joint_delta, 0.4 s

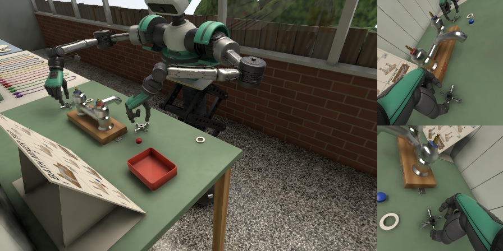R joints 92 58 -77 82 99 -60 -26, 621 -269 891, -1 0 -100, 71 71 -1, 32, tips 15 15 125, 16 81 126, 5 43 81, -10 41 64, -21 38 59. L joints 85 67 -72 114 84 -59 2, 515 179 900, 0 1 -100, -71 71 1, 25, tips 15 -19 124, 15 -75 126, 6 -43 74, -10 -39 65, -22 -39 59. Torso joints 184. Base. Camera 943 839 1380, -61 -56 -56, -66 75 -4

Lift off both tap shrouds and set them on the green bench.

R500500500500500500500564t500473497i508525498m501561544r500500502l500501501 L500500500500500500500501t500500500i500500500m500500500r500499500l500500500 B500500500
